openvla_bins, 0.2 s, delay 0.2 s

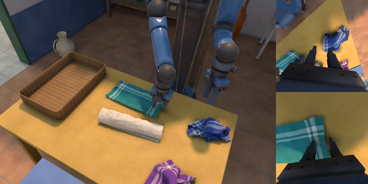R 105 70 1032, -6 67 74, 88 39 -28, 43. L 309 27 905, -11 79 61, 29 61 -74, 37. Base. Camera 810, 2 -69 -72

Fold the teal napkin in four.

127 128 129 128 128 128 99 128 128 128 128 128 128 100 128 128 128
